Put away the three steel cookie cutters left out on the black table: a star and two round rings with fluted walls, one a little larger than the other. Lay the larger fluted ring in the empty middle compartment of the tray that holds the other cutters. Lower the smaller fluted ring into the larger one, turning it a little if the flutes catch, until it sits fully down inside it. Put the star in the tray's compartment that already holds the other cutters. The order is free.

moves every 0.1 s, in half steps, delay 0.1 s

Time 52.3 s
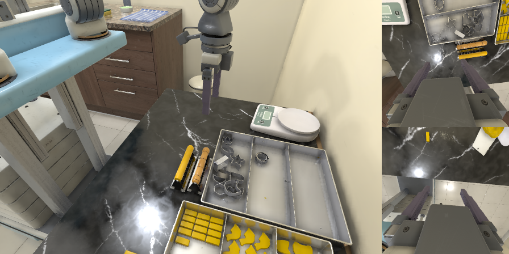C540 R423559274500600500469500405080e397449325 L514575364500600500463500407080e463473401

hold
hold
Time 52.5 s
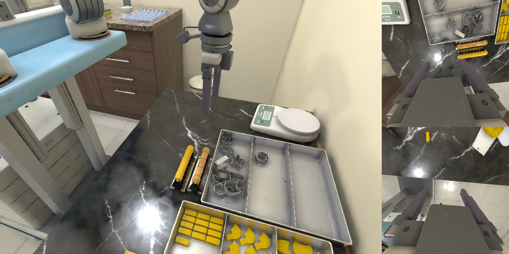C540 R423559274500600500469500405080e397449325 L514575364500600500463500407080e463473401

hold
hold
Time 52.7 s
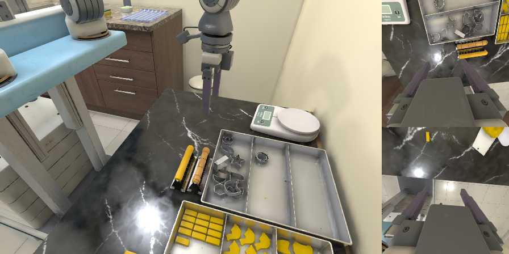C540 R423559274500600500469500405080e397449325 L513575364500600500463500407080e463473401

hold
hold
